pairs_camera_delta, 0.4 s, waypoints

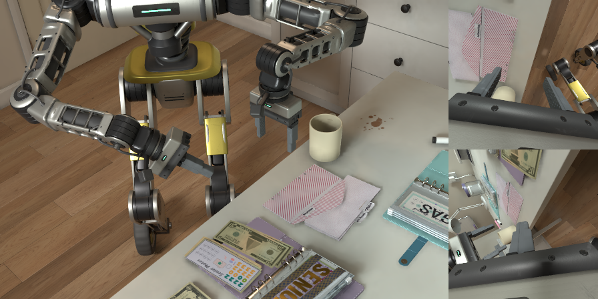R -38 48 1352, 86 42 28, -50 65 57, 0. L 119 -25 1377, 7 77 63, -73 -39 56, 80. Camera 976, -6 -77 -63

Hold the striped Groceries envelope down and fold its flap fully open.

R: position x=-12 y=-15 z=-12 grip=+49 | L: position x=+0 y=+0 z=+0
